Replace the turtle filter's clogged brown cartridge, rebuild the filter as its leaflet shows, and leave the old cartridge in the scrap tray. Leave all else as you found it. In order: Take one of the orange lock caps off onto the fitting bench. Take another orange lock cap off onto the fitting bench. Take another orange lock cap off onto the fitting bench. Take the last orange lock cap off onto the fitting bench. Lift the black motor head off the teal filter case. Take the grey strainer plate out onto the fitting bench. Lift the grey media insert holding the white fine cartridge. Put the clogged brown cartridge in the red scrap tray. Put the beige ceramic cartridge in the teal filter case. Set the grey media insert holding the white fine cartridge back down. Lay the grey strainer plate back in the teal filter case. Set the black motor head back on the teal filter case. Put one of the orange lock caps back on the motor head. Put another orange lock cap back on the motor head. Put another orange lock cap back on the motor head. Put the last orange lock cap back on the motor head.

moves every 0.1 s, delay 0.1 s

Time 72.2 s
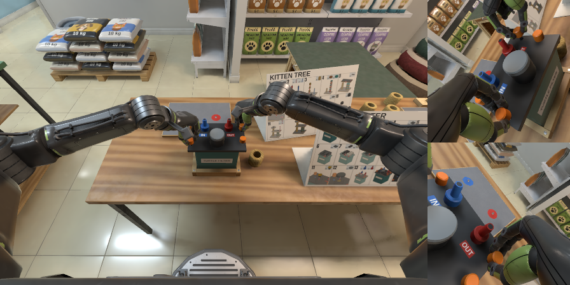C552 R529624366500600500461500592012t515532624i524558625m505560625r490543556l478542551e601575299 L480625350500600500442500418012t515468624i524441626m506442625r490457556l478458551e398576295 E500552

R497481490t501510497i499495498m500494497 L491494489t502490497i498508497m500504498
R495484486t501509498i499496499m500495498 L487499485t502491498i498507498m500503499
R493490481t501508498 L484505482t502492498
R491498475i499497499m500496498e502499499 L482511480t502492498i498506498m500502499
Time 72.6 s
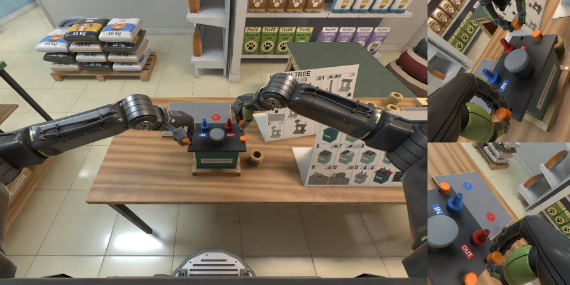C552 R527617362500600500461500592014t514531624i524558625m506560626r490543556l478542551e602572299 L476623345500600500443500418014t515469624i524440626m506441625r490457556l478458551e392575290 E500552

R489504470t501507498m500496498e502502498 L482516480t501493498i499506498r500500501l500500501
R487510465r500499501e499507498 L484521482
R486515462l501500501 L487525485i499505498m500502500r500501501
R486518461 L490532488t501493498r500501501l501501501
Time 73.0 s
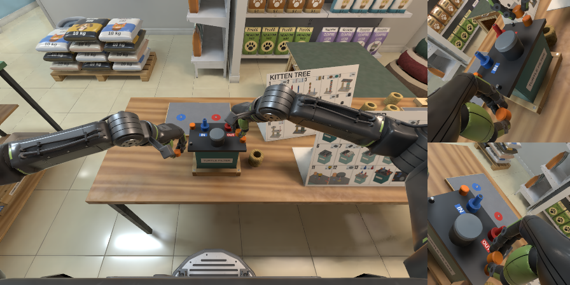C552 R522619349500600500462500592014t515530624i524558625m507561625r490543556l478542551e603575298 L469631338500600500443500418014t515469624i524440626m506441625r490457556l478458551e387577282 E500552

R486519461t501506499r500500501 L493537491
R487522465r500500501l500499501 L496540494r500500501
R489526469 L499541497t501494499l500500501
R491531475m500497499 L501539499
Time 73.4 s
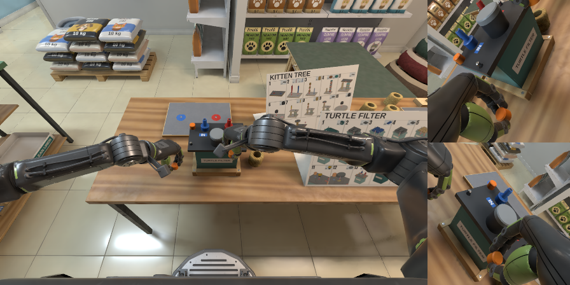C552 R517627335500600500461500592014t515530624i524558625m507560625r490542557l479541552e602581297 L466645335500600500442500418014t515469624i524440626m506441626r490458557l479459552e386582279 E500552

R493535481i499498499r500500501e493519495 L501536499r500500501e508514500
R496539488e494517494 L501530499
R498541493 L500525499
R500542496 L500519499500500499500
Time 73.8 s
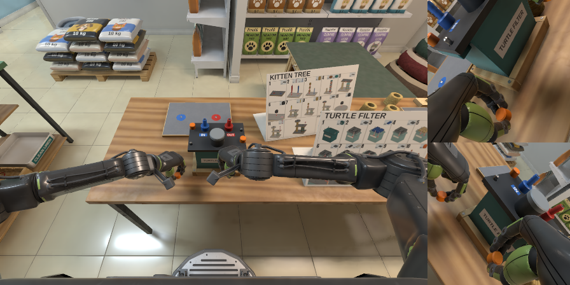C552 R513642327500600500461500592015t515530624i523559625m507561625r490542558l478541553e599589294 L466661335500600500442500418014t515469625i524440625m506441626r490458558l478459553e389589278 E500552

R500540498 L500514499
R501535499 L501509500
R501529500 L501507499
R500522500e495508497 L500504499
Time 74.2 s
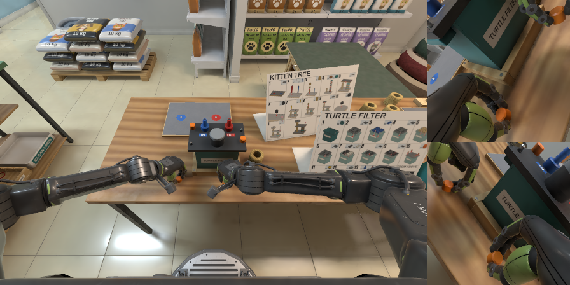C552 R514661326500600500461500592015t515530624i523559625m507561626r490542559l478541553e597599289 L466669335500600500442500418014t515469625i524440625m506441626r490458559l478459553e391592278 E500552

R500516499e496505499
R500512499
R501509499
R500504499
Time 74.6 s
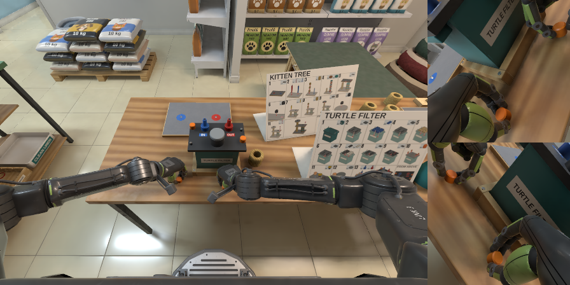C552 R513669327500600500461500592015t515530624i523559625m507561626r490542559l478541553e596601288 L466669335501600500442500418014t515469625i524440625m506441626r490458559l478459553e391593278 E500552

hold
hold
R501498500t501505499i500498500 L501498500t502495499i499503499m500501499
R501497500t500502500i500499500m500499500 L501497500t501498500i500501500m500501500
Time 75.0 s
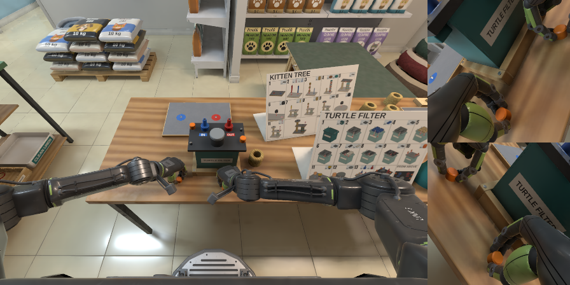C552 R513669327500600500461500592015t515530624i523558625m507561625r490542559l478541553e595601288 L466669335500600500442500418014t515469625i524440625m506441626r490458559l478459553e391593278 E500552

Rt500499500i500501500m500501500 Lt500501500i500499500m500499500
Rt500497500i500503500m500503500 Lt499503500i500497500m500497500
Rt500495500i500505500m500505500 Lt499505500i500495500m500494500
Rt500490500i500513500m500512500r500500502l500500502 Lt500511499i500488499m500486499r500500502l500500502
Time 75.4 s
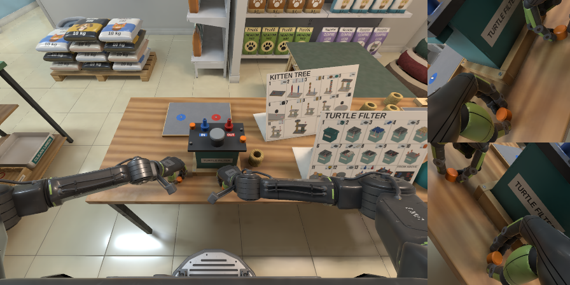C552 R513669327500600500461500592018t515528625i524560625m507562626r490542559l478541553e596600288 L466669335500600500442500418018t515471625i524438626m506440626r490458559l478459553e391592278 E500552

Rt500494500i500510500m500509500 Lt500506500i500491500m500490500
Rr500497504l501499505 L500499499r500503504l501502503
Rt500501500m500501500r500498504 Lr500502504l501502503
Rr500499504l501499504 Lt500499500r500501504l501501504
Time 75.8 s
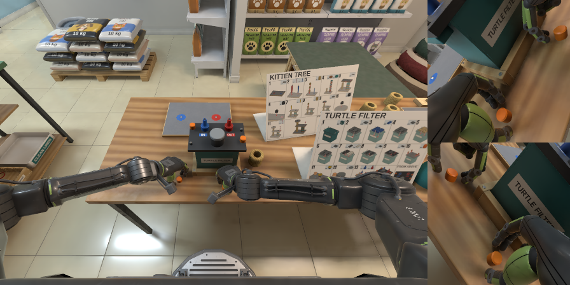C552 R513669327500600500461500592036t515521625i524571625m507572626r490542561l478540555e596600288 L466669335500600500442500418036t515479625i524428625m506428625r490459561l478460555e391592278 E500552

Rm499500500r500500502l500500502 Lr500500502l500500503
Rr500500502 Lr500500502
Ll500500501
hold
hold
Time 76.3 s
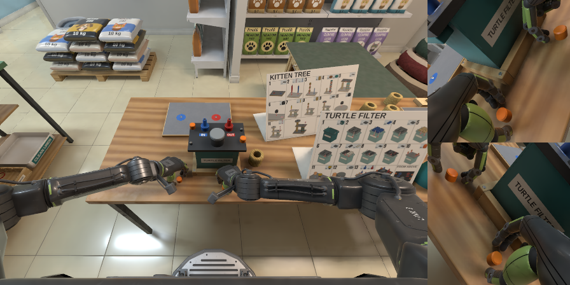C552 R513669327500600500461500592034t515522625i524571625m506571625r490540566l479539559e596600288 L466669335500600500442500418036t515478625i524428626m506428625r490460566l479461559e391592278 E500552

hold
Rm500500499
R501499500 L501499500
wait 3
R501493500m500502501 L501491499
R501485500500501500500 L501481499
R500473499 L500466499
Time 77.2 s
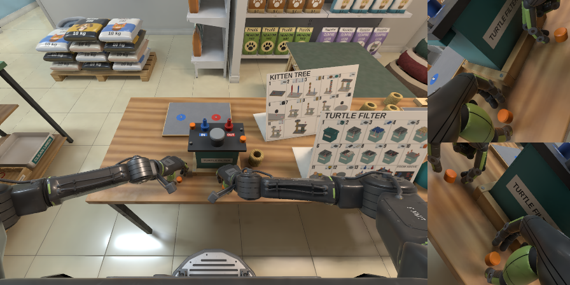C552 R514666327500600500462500592035t515522625i524571625m506572625r490540566l479539559e596599289 L466665335501600500442500418036t515478625i524428626m506428625r490460566l479461560e391591278 E500552

R500463498m500499500e505484509 L500455499
R500454498m500499500e505479512 L500447500
R501451500e505478512 L501444502500500501500
R503450504e505477511 L504445508
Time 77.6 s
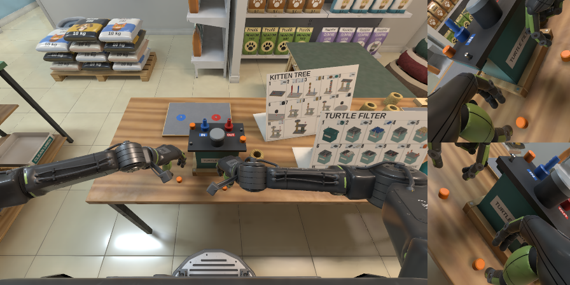C552 R514648327500600500462500593035t515522625i524571625m506572625r490540566l479539559e599592293 L466644336500600500443500418036t515478625i524428626m506428625r490460566l479461560e386582279 E500552

R506451509500499499500e506475511 L508448517
R510455517500496499500e510472508 L513454527
R515461525499493500500e514470504 L516462536
R519467532500492500500e517471500 L519468542
